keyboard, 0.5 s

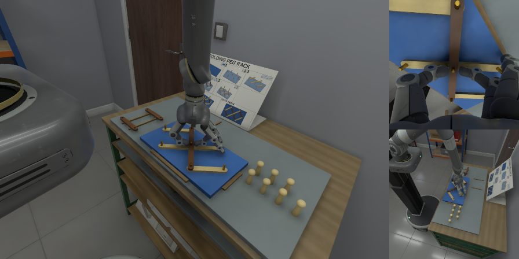R 17 439 550, 1 100 1, 100 -1 1, 20, tips 0 -23 158, 30 109 169, 0 20 160, -30 111 168. Base. Camera 493, 4 56 83, 100 -6 0

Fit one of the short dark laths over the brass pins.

> a8 r27 w11 z4 thumb 0 -1 0 index 0 11 -8 middle 0 2 0 ring 0 8 -7
